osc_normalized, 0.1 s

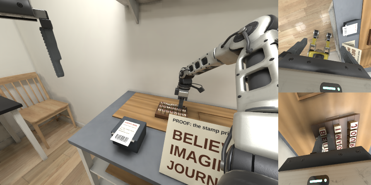R 361 -580 53, 0 0 -100, -49 87 0, 17. L 340 6 356, 0 0 -100, 0 -100 0, 110. Base. Camera 111 -56 396, 71 -56 -43, -62 -78 0

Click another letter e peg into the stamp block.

[-0.002, 0.002, 0.015, 0.000, 0.000, 0.000, 0.84, 0.000, 0.000, 0.000, 0.000, 0.000, 0.000, -1.00, 0.000, 0.000, 0.000]
